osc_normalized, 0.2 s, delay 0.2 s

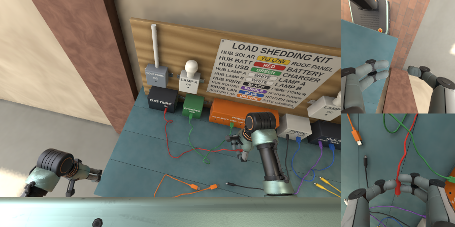R 367 -292 95, -8 1 -100, 100 4 -8, 3, tips 0 -11 128, 12 8 130, -12 10 130. L 258 342 78, 0 0 -100, -1 100 0, 36, tips 0 27 130, 12 -26 130, -12 -26 131. Base. Head 0 58. Camera 121 1 817, 52 0 -85, 0 -100 0

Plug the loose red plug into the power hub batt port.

[0.106, 0.055, -0.020, 0.005, -0.004, 0.424, 1.00, 0.000, 0.000, 0.000, 0.000, 0.000, 0.000, 0.000, 0.000, 0.000, 0.000, 0.000, 0.000, 0.000, 0.000, 0.000, 0.43, 0.000, 0.000, 0.000, 0.000, 0.000, 0.000, 0.000, 0.000, 0.000, 0.000, 0.000, 0.000, 0.000, 0.000]
